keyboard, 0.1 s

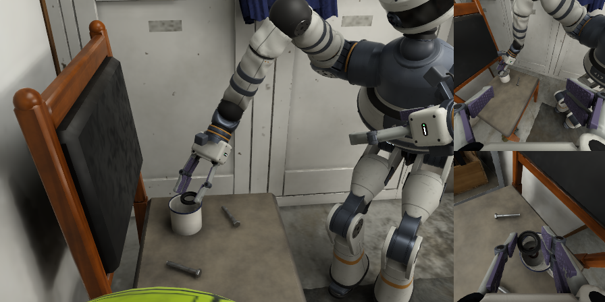R -93 579 802, -44 75 -50, -83 -12 55, 44. L 265 314 616, -45 48 75, 86 2 51, 120. Camera 1187, 0 50 87, 100 0 0

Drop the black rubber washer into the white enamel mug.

R> a3 f5 w5 x10
